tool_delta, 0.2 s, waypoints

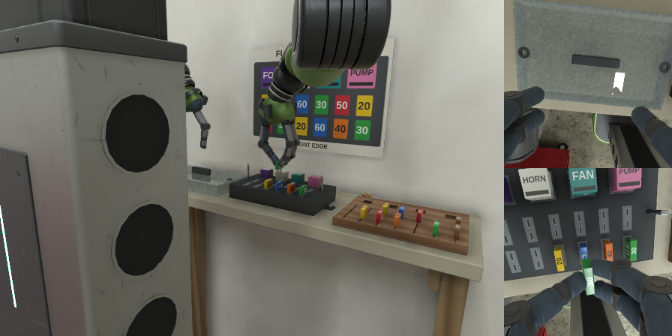R 68 152 788, 9 99 -6, 82 -11 -56, 2, tips 0 -9 144, 12 10 146, -12 10 146. L -177 132 943, 1 100 4, 84 1 -55, 80, tips 0 50 145, 12 -48 147, -12 -48 147. Base. Camera 1118, 0 22 98, 100 -1 0

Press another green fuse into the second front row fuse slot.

R503445514501500500498t500528482i500474486m500474486 L500500500500500500501t500500501i500500500m500500500 B500500500
